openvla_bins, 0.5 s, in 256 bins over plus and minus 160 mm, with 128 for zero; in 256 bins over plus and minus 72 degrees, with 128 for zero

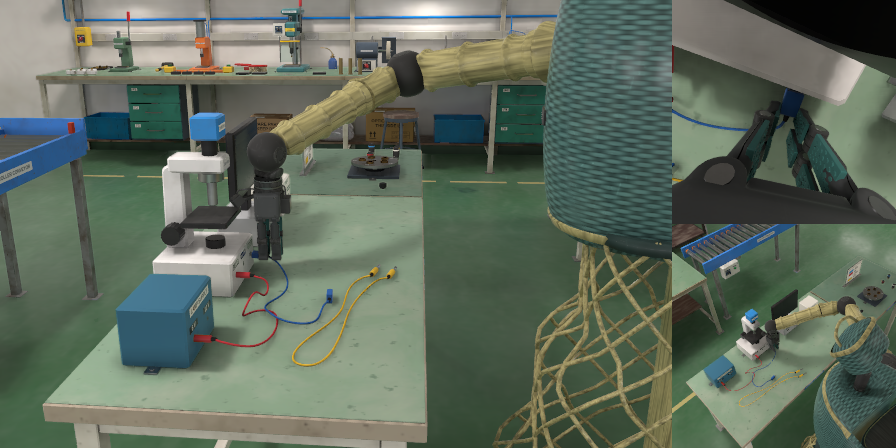R -150 59 1613, 0 94 35, 5 -35 94, 20. Base. Camera 598, -1 -95 -31

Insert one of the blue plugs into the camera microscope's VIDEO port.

139 128 127 127 128 127 80 129 128 128
